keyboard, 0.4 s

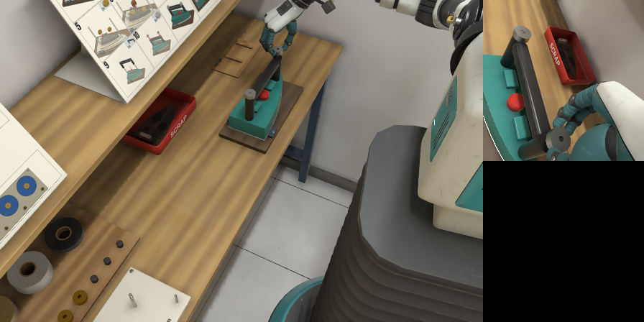R 113 851 1058, 0 100 0, -94 0 -35, 21, tips 16 30 124, 24 66 125, 6 66 125, -11 42 56, -22 42 51. Base. Camera 1035, 1 79 61, 100 -1 0

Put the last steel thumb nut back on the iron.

> f9 s1 x15
